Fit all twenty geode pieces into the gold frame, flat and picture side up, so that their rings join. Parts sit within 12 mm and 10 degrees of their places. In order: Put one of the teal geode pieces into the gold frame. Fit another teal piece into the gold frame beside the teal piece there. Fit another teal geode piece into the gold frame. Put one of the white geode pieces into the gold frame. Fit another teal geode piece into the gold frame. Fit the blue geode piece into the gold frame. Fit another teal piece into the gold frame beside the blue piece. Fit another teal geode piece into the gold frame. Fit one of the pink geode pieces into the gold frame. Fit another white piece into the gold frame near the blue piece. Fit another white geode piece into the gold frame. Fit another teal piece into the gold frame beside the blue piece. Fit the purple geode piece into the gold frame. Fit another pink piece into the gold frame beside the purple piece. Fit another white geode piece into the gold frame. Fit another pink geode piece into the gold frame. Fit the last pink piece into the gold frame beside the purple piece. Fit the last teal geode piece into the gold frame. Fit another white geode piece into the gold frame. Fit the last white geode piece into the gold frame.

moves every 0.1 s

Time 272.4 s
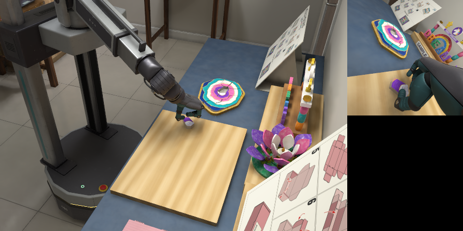C538 R516707508500600500593500537019t517521605i517575605m507536587r491532578l482532570e475651513

hold
hold
R500501499t500501500i500499500
R499501498500499500500t500504499i500496499m500500499r500499498l500500499
R497503498500498500500t500501500i500499500m500501500r500499500l500500501
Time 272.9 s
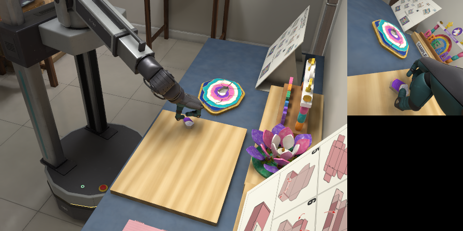C538 R515707508501600500592500538016t517523604i517573605m507536586r491531578l482532569e475651512

R497505498500497500500t500501500i500498500
R498505499t500499500i500500501
R499503499
hold
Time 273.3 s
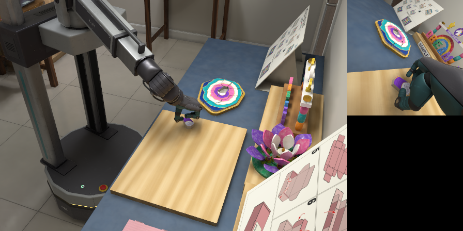C538 R514709508501600500592500540017t517523604i517573605m507537587r491531578l482532570e475652511

Rr500500499
Ri500500499
hold
R500501499
R500505500
R500509501
R500509500
